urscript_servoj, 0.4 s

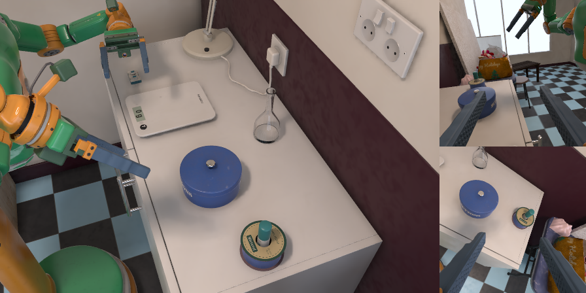R joints -51 83 119 138 -73 108 17, 284 -295 279, 68 -6 -73, 30 -89 35, 80. L joints 29 40 -15 87 -50 88 -72, 343 74 184, -12 -99 -7, -99 12 0, 80. Torso joints 735. Camera 270 -745 771, 24 64 -73, 94 -35 0
servoj([-0.8952, 1.4567, 2.0779, 2.4118, -1.2752, 1.8883, 0.2906]) # right
rq_move(0) # right
servoj([0.5146, 0.7031, -0.2583, 1.5271, -0.8735, 1.5414, -1.2568]) # left
rq_move(0) # left
set_torso([0.735])

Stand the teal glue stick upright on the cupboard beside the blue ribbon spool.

servoj([-0.9091, 1.4785, 2.1061, 2.3908, -1.2692, 1.9049, 0.2942]) # right
servoj([0.5233, 0.7060, -0.2533, 1.5371, -0.8706, 1.5402, -1.2379]) # left
set_torso([0.690])
